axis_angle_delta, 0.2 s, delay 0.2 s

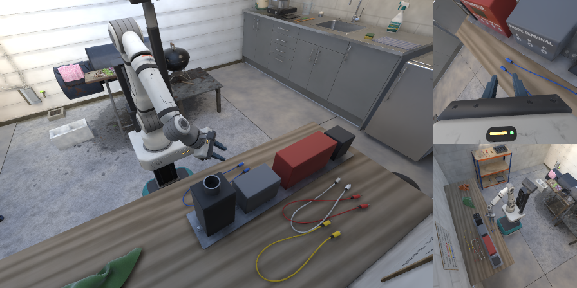R 473 174 1027, 19 66 -73, 68 -63 -38, 32. Base. Camera 940 -99 1596, -64 34 -69, 50 86 -4

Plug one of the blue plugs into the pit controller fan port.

position: -0.1 3.5 -2.1; rotation: 0.07 -0.59 0.81 29.7
base: 0.0 0.0 0.0
